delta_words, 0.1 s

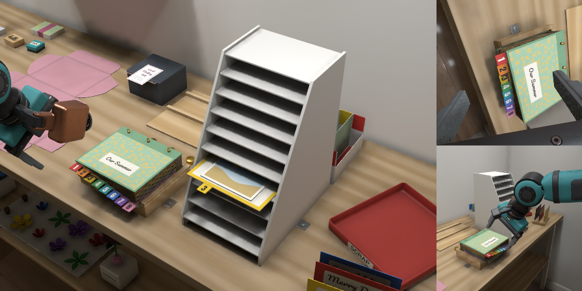R -345 706 913, 30 87 40, 52 -50 69, 100. Base. Camera 884, -1 62 78, 100 2 0

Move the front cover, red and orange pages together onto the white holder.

R left 1 down 7 near 1 tipaway 5 ccw 2 tipright 1 close 35 B500500500
